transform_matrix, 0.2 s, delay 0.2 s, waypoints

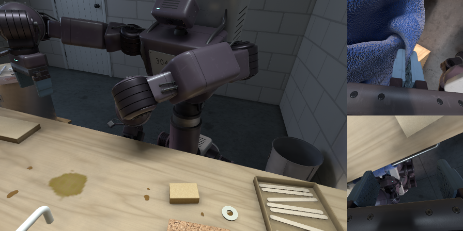R 570 -243 1104, 0 0 -100, 0 -100 0, 94. L 369 -82 793, 61 17 -77, -74 -21 -64, 5. Camera 846 412 1376, -74 -44 -51, -54 84 6
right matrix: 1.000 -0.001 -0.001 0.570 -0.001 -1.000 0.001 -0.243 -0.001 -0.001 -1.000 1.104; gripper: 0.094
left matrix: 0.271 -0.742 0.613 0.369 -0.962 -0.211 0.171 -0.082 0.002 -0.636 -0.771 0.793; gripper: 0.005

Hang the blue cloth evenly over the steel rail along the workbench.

left matrix: 0.272 -0.739 0.616 0.366 -0.962 -0.211 0.172 -0.083 0.003 -0.640 -0.769 0.790; gripper: 0.022
